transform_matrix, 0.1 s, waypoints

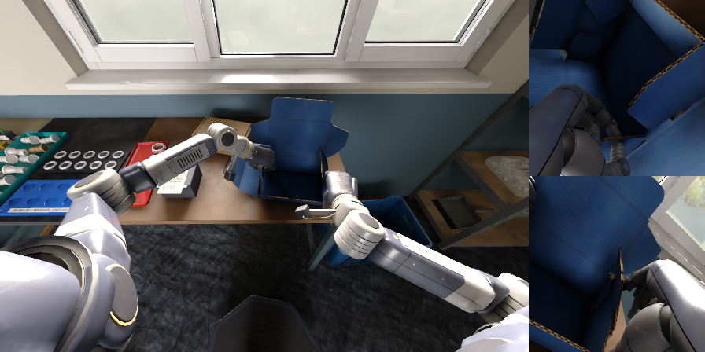R 477 -116 100, 46 0 -89, 89 2 46, 66, tips 15 -9 124, 15 101 125, 6 44 74, -10 40 67, -21 39 60. L 579 95 40, 37 3 -93, -9 100 0, 0, tips 17 -37 107, 19 -51 107, 6 -46 61, -10 -43 56, -22 -42 51. Base. Head 10 50. Camera 108 13 574, 63 11 -77, 17 -99 0
right matrix: -0.019 0.887 0.462 0.477 1.000 0.019 0.005 -0.116 -0.005 0.462 -0.887 0.100; gripper: 0.066; thumb: 0.015 -0.009 0.124; index: 0.015 0.101 0.125; middle: 0.006 0.044 0.074; ring: -0.010 0.040 0.067; little: -0.021 0.039 0.060
left matrix: -0.924 -0.091 0.370 0.579 -0.084 0.996 0.035 0.095 -0.372 0.001 -0.928 0.040; gripper: 0.000; thumb: 0.017 -0.037 0.107; index: 0.019 -0.051 0.107; middle: 0.006 -0.046 0.061; ring: -0.010 -0.043 0.056; little: -0.022 -0.042 0.051
base: 0.000 0.000 0.000
head: 0.173 0.874

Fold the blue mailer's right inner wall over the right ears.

right matrix: -0.028 0.866 0.500 0.478 1.000 0.027 0.008 -0.107 -0.007 0.500 -0.866 0.086; gripper: 0.067; thumb: 0.015 -0.009 0.125; index: 0.015 0.105 0.124; ring: -0.010 0.040 0.066
left matrix: -0.926 -0.091 0.366 0.578 -0.084 0.996 0.037 0.096 -0.368 0.003 -0.930 0.037; thumb: 0.020 -0.046 0.102; index: 0.022 -0.040 0.099; middle: 0.006 -0.045 0.063; ring: -0.010 -0.044 0.056; little: -0.022 -0.042 0.050
head: 0.171 0.874
